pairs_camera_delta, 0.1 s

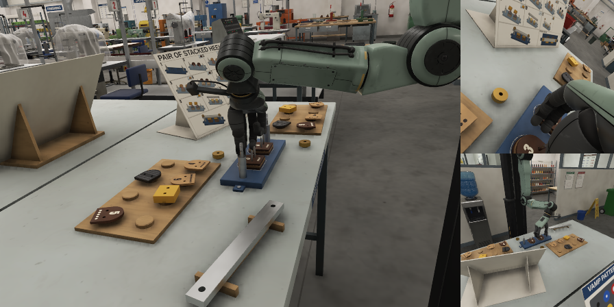R 36 -12 847, 7 93 37, 23 -38 90, 61, tips 19 16 149, 31 96 150, 8 97 150, -13 48 79. Base. Camera 368, -7 -92 -38

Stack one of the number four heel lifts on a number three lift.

position x=-49 y=-4 z=+3 rotation rx=+0.3 ry=+3.4 rz=+1.1 grip=+1 thumb thumb_x=+0 thumb_y=+0 thumb_z=+0 index index_x=+0 index_y=+0 index_z=+0 middle middle_x=+0 middle_y=+0 middle_z=+0 ring ring_x=+0 ring_y=+0 ring_z=+0
